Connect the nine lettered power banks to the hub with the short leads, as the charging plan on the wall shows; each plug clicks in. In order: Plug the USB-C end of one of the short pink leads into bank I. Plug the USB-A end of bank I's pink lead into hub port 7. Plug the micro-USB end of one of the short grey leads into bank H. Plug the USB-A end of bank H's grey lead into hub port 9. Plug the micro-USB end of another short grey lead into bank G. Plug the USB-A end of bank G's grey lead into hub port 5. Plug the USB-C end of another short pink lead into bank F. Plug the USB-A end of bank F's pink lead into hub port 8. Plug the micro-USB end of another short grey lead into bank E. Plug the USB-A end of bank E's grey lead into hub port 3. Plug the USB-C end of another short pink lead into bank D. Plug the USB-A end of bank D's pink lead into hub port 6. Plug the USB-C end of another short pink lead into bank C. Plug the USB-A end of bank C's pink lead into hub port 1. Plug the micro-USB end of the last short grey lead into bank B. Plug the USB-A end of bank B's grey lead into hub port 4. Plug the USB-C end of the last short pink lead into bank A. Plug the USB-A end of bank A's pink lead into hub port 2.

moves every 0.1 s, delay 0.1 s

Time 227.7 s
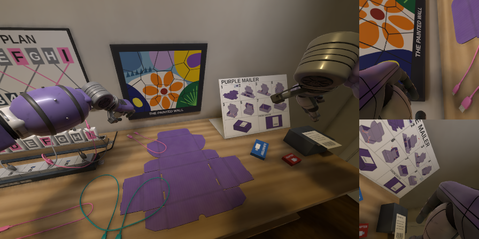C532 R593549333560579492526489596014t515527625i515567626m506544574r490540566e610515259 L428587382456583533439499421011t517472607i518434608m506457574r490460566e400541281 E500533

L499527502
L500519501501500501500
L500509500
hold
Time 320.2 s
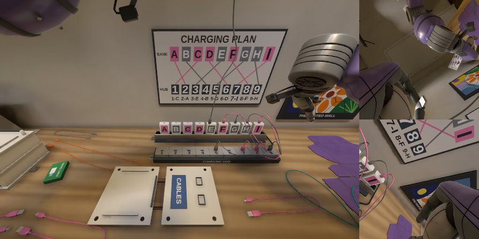C532 R590550333561579492527489596014t515526624i515567625m506543574r490540566e609515262 L521480335561505579421500561004t517467607i518441608m506455563r490457557e413508284 E500533

R438503494497502495500
R435503493497502495500e450480539
R435504493497502494500e442472533
R435503493497502494500e433467527
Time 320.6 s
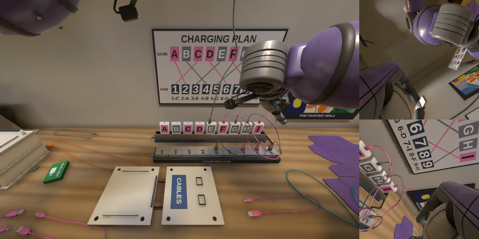C532 R567551331566574488528491595014t515526624i515567625m506543574r490540566e593508276 L521480335561505579421500561004t517467607i518441608m506455563r490457557e414508284 E500533

R436502493497502494500e430471521
R437502493497502495500e428477515
R440503496498502495500e428482509
R445502501498501496500e436492506
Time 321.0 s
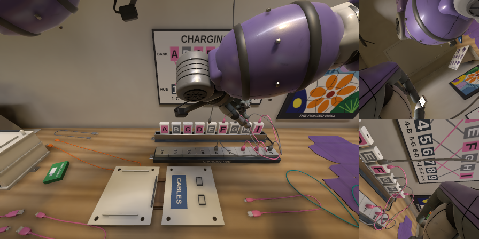C532 R541552327572567483530492595014t515526624i515567625m506543574r490540566e564497286 L521480335561505579421500561004t517467607i518441608m506455563r490457557e414508284 E500533

R457499512
R468496522499500499500
R479494530
R482493534
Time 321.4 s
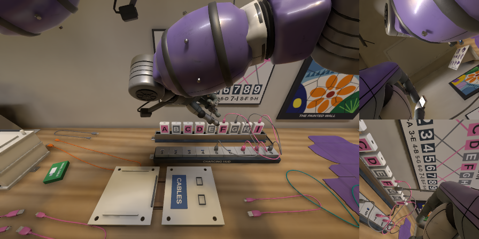C532 R522551331575564480532492595014t515526624i515567625m506543574r490540566e543496288 L521480335561505579421500561004t517467607i518441608m506455563r490457557e414508284 E500533

R483493536e477522509
R484494535e479527510
R488496527e484525508
R493496519e487517505
